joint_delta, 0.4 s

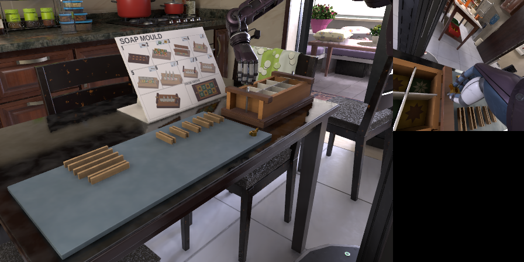R joints 45 100 -75 99 -46 66 71, 271 -407 897, -1 1 -100, 3 100 1, 11, tips 13 25 104, 18 49 105, 3 49 106, -11 44 102, -23 46 92. Torso joints 673. Base. Camera 719 471 1166, -27 -87 -42, -96 30 -1

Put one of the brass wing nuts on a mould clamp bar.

R498500489497512487478489t500507499i500497499m500498499r500499499 B500500500
